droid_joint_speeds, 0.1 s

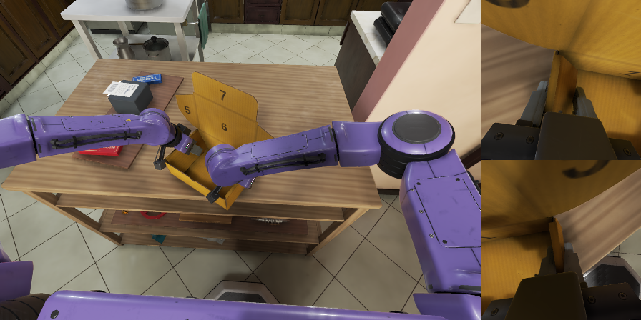R joints 94 8 68 99 -82 -100 158, 466 6 864, 40 -23 -89, -51 -86 0, 13. L joints 104 49 53 102 -87 -43 37, 572 193 861, 39 -25 -89, -51 -86 2, 42. Torso joints 749. Base. Head 3 55. Camera 118 4 1454, 57 3 -82, 6 -100 0

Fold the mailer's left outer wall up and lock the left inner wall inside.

[-0.02, 0.01, -0.01, 0.00, -0.04, 0.02, 0.00, 1.00, -0.11, 0.05, 0.13, -0.09, 0.07, -0.09, -0.13, 0.67, 0.013, 0.000, 0.000, 0.00, 0.00, 0.00]
